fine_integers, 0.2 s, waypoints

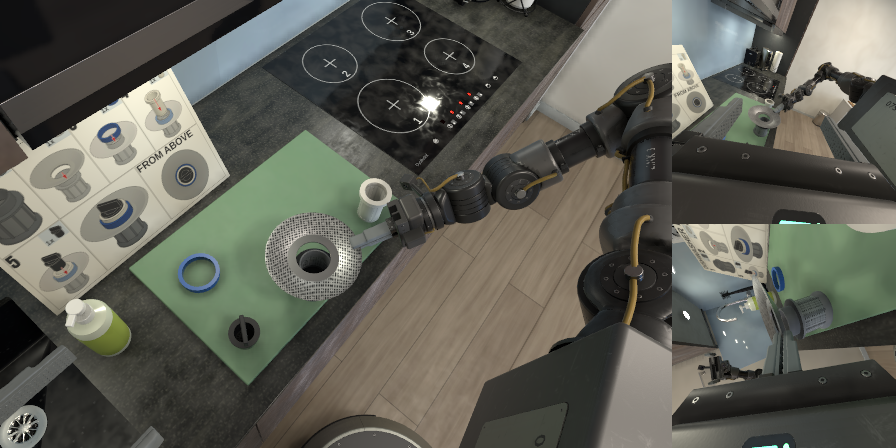R 389 -315 1033, 59 72 -37, -23 -28 -93, 2. L 466 91 1295, -9 -99 -10, -98 7 17, 110. Camera 305 58 1722, 17 -48 -86, -85 -52 12
38919,-31492,103287,-18576,6686,-4562,179,46600,9060,129533,12989,-11960,9761,11000

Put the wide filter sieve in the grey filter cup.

38141,-31175,103110,-18447,6830,-4662,0,46662,9039,129505,12999,-11955,9760,11000
